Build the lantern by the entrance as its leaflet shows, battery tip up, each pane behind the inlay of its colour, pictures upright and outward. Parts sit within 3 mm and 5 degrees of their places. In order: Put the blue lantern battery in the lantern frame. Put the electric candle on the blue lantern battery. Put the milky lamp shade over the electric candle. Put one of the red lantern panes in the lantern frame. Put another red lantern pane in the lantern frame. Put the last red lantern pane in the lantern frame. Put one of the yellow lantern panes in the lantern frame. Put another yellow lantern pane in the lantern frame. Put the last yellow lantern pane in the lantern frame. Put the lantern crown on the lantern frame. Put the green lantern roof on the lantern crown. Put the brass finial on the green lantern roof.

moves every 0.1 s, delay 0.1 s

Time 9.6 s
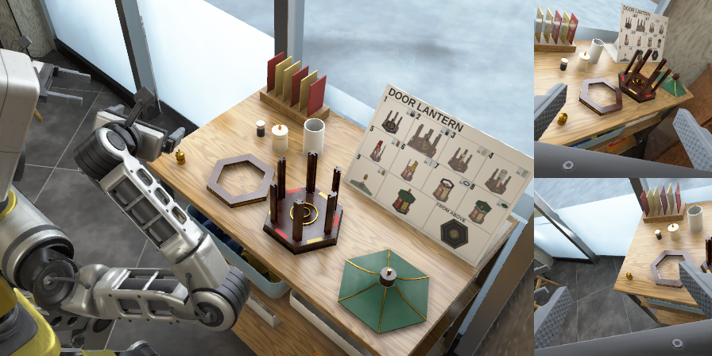C548 R449665439513548587593524473110e483689360 L396696503595530505512480403110e310742514

hold
R500497500 L500497500
R500491500e500491500 L500491500e500491500
R500483500e500482500 L500483500e500483500
R500476500e500477501 L500476500e500477501
R500475500e500476502 L500475500e500475502
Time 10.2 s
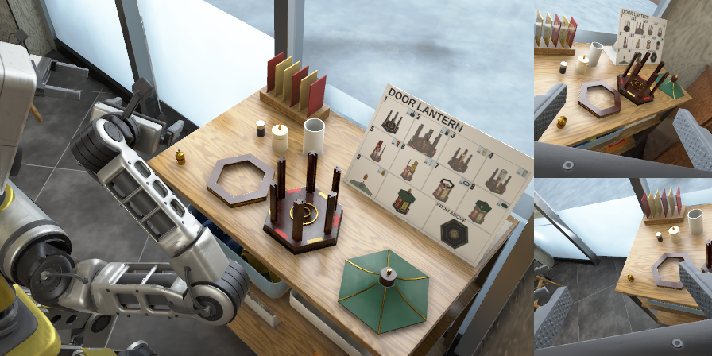C548 R449659439513548587593524473110e483685360 L396691503595530505512480403110e310738514

R500476500e500477501 L500476500e500476501
R500478500e500479500 L500478500e500479500
R500483500e500482497 L500483500e499484497
R500492500e500489496 L500492500e499492496
R500498500
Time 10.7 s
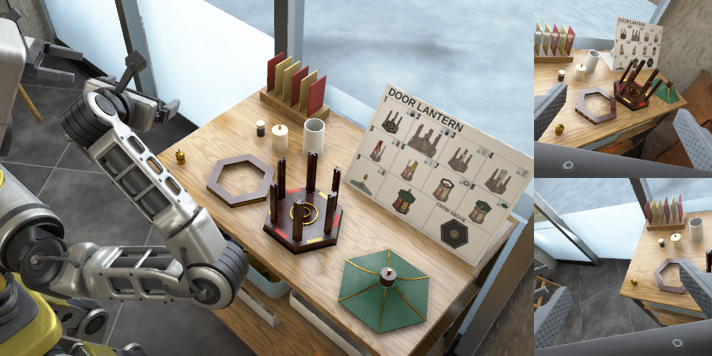C548 R449648439513548587593524473110e483672361 L396679503595530505512480403110e310726514

hold
hold
L500499500
hold
B502500496
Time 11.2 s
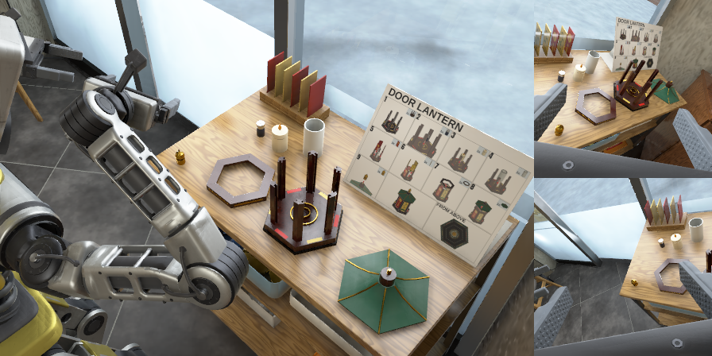C548 R449648439513548587593524473110e483672360 L396679502595530505512480403110e310725514

B508500486
B516500473
B524499460
R502501500 B530498450
L502500500 B535498441
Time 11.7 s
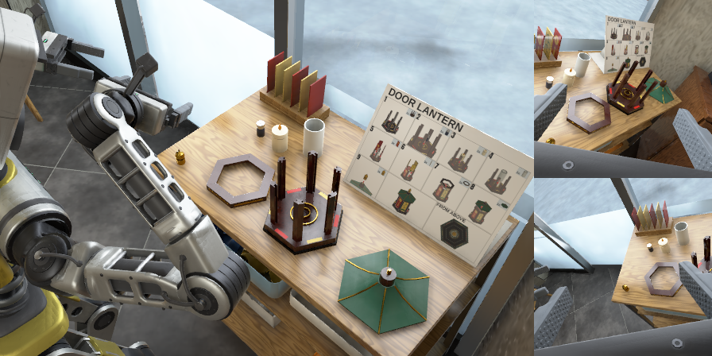C548 R457648436521548585590524464110e484672356 L410679505595530496502480402110e323725522

B538498434
L501500500 B541498428
B543497425
B544497425
B543497427
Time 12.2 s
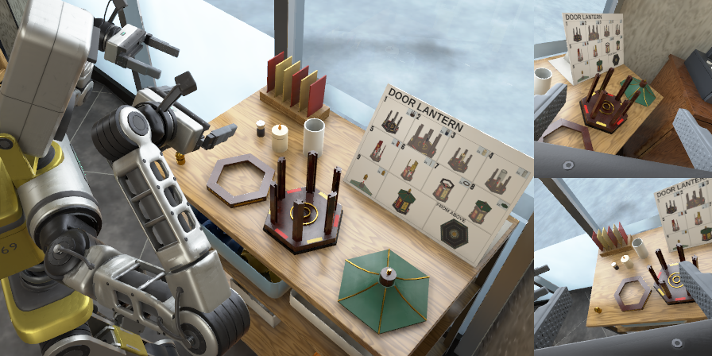C548 R479648424543548577578524442110e484672340 L452679503591530471477480405110e370725543

B541497430
B537497436
B532498445
B526499455
B520500466
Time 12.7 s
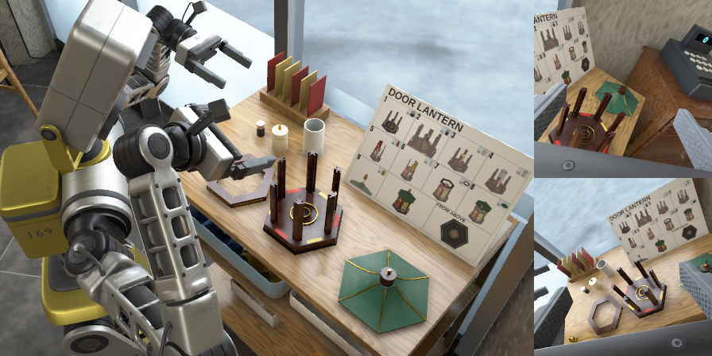C548 R497648409560548564561524425110e480672326 L489679492581531450454480413110e421725550

B513500478
B505500489
R499499501 L498499501 B500500489
B499500475
L500500500 B500500457
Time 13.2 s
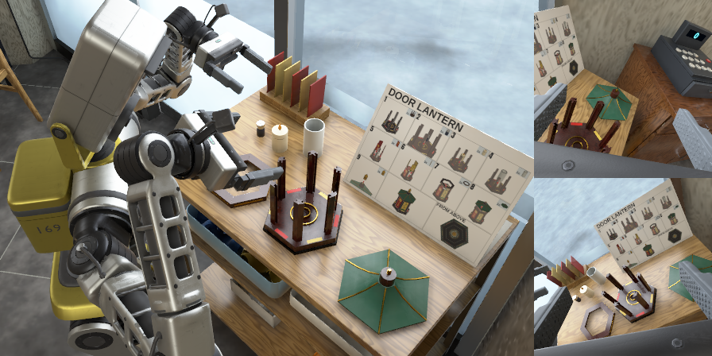C548 R499648404564548559556524420110e477672321 L497679487577530444448480417110e437725550

R501501498 B501500445
B501500444
B500500451
B500500465
B500500484
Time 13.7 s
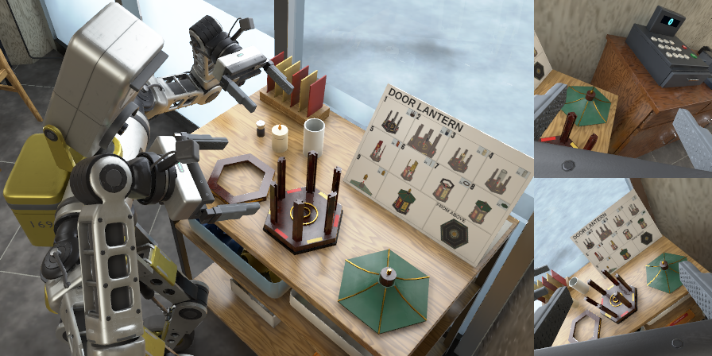C548 R492648387574548546540524411110e456672311 L507679469565531431433480428110e459725543

R500500501 L500500501
hold
hold
hold
L502504504504499503500
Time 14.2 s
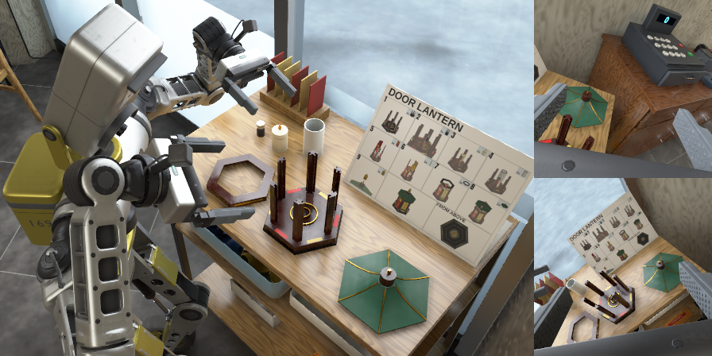C548 R492648386575548545538524411110e453672310 L507679468564530430432480429110e462725541

L504511510508498506495
L506520520514496511500
L508529529521494515495
L509536539525492517500
L509540547526490518494
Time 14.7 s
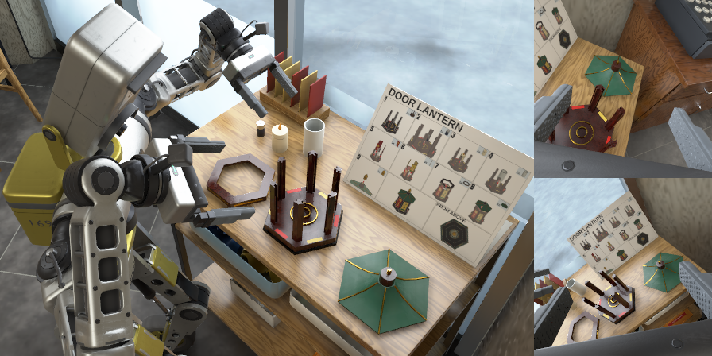C548 R492648386575548545538524411110e453672310 L510690478561559446441488420100e459716547

L507541551524490516500e477472517
L504539551521491513495e472476516
L501536548517491510500e469482514
L499533544513492508495e467483512
L498527537509494506500e473493508
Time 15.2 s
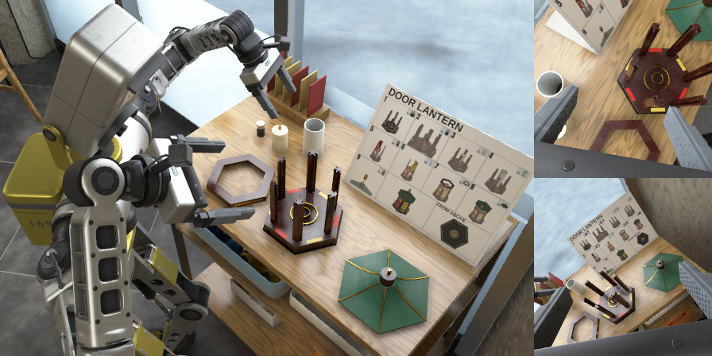C548 R492648386575548545538524411110e453672310 L513711505548587485457508410084e446704556

L497522530506496504500e487514500
L497520526504496503500
L496521526504495503494
L493526532503495503500e486531493
L490533540502495504494e475531493
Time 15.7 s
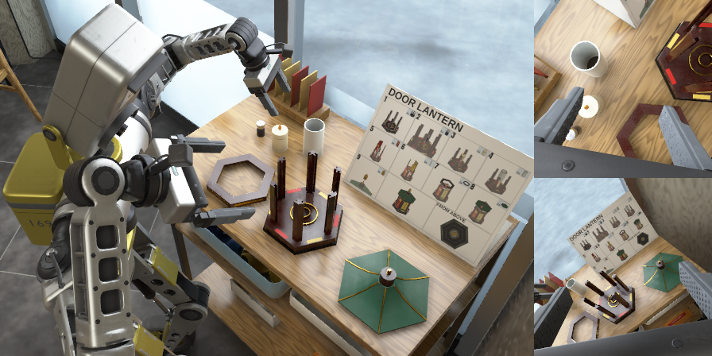C548 R492648386575548545538524411110e453672310 L511723521542591497464514408078e438710557

L486538543501494505500e469524493
L483539542500494505495e468520492
L481539539498494506500
L479540537496494507495
L479541532496495508500
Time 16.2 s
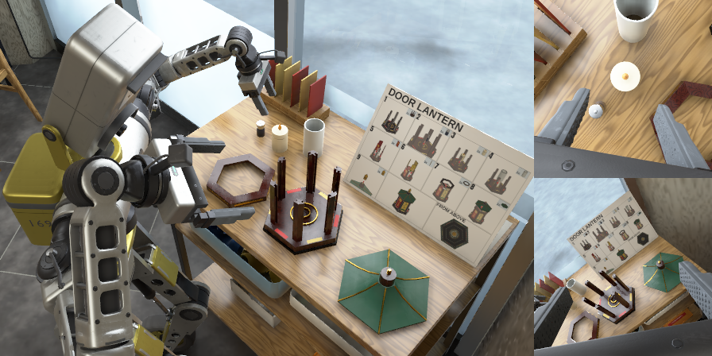C548 R492648386575548545538524411110e453672310 L502744544533594500472509404062e422725552

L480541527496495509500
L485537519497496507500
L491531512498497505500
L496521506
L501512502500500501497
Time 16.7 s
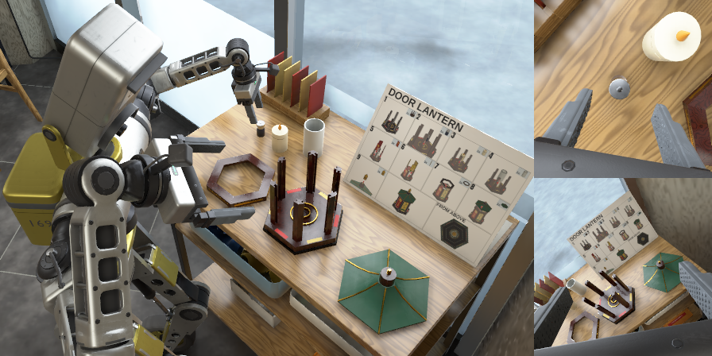C548 R492648386575548545538524411110e453672310 L494764555521598495479500402062e415730548

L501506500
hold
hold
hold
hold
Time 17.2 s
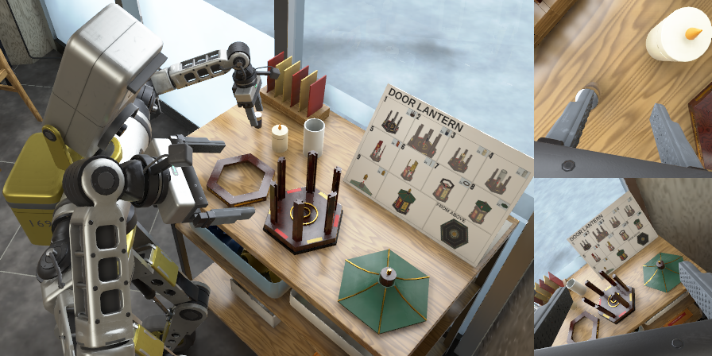C548 R492648386575548545538524411110e453672310 L495766556520598496478500402059e414731547

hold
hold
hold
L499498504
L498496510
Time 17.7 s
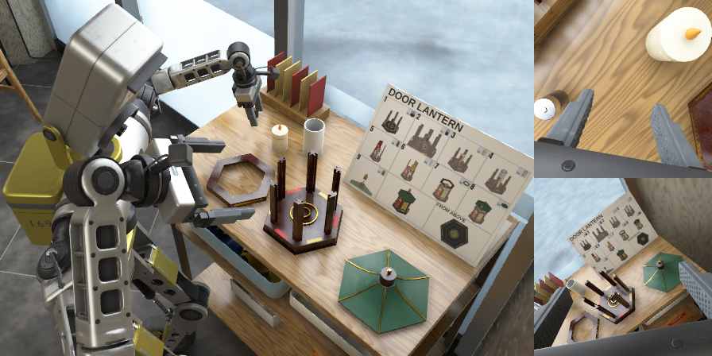C548 R492648386575548545538524411110e453672310 L495766556520598496478500402059e414731547

L495493520
L493491529
L491493534
L491496535
L494502528
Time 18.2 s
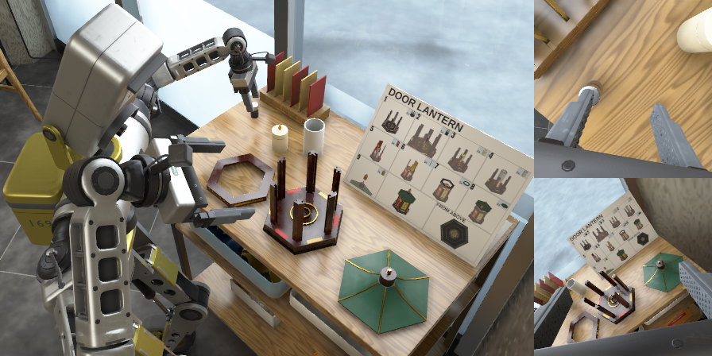C548 R492648386575548545538524411110e453672310 L491762569520598495478500402059e414728549

L498507518
L501509509
L502508503
L501505500
hold
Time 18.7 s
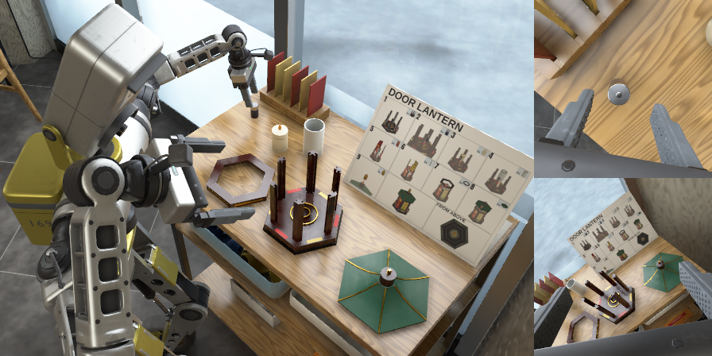C548 R492648386575548545538524411110e453672310 L491765576520598495478500402059e415727550

hold
L500503501
L500506502
L501511502
L502516502
L503518501
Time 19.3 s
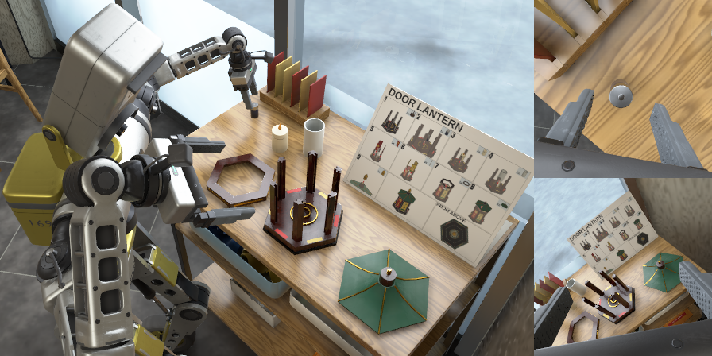C548 R492648386575548545538524411110e453672310 L491768577520598495478500402059e415727549

L504518500
L504514499
L502509500
L500504500
L500501500
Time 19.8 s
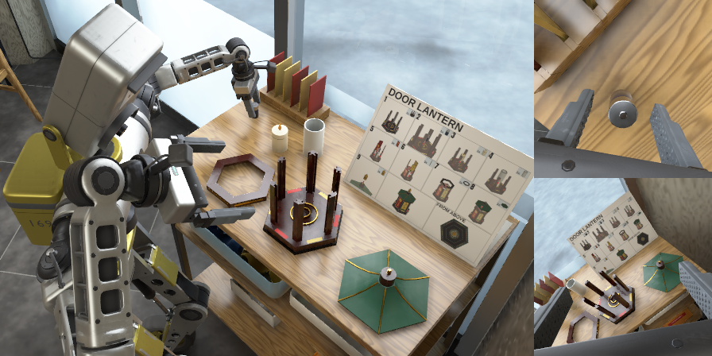C548 R492648386575548545538524411110e453672310 L492777577520598495478500402059e416729549

hold
L500500500500500500460
L500500500500500500460
L500500500500500500467
hold
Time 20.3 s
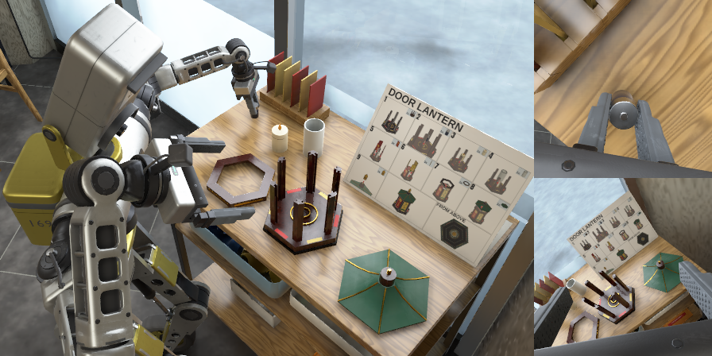C548 R492648386575548545538524411110e453672310 L492777577520598496478500402025e416729549

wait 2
L500495499
L501490497
L504481490e502499501
L506472482
L509465471
